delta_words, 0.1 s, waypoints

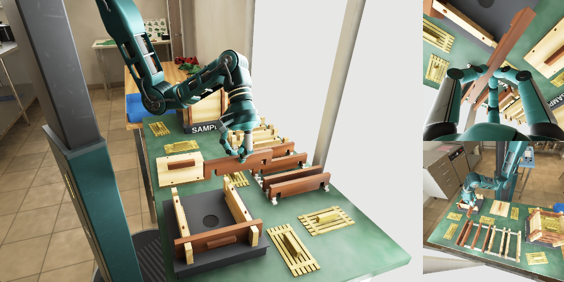R 67 393 597, -4 100 -2, -36 0 93, 8, tips 0 -20 152, 7 4 149, -7 4 149. Base. Camera 562, -1 50 86, 100 2 0

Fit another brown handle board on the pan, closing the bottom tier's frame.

R left 75 down 4 near 31 tipleft 1 close 8t500527483i485491489m515492489 B500500500
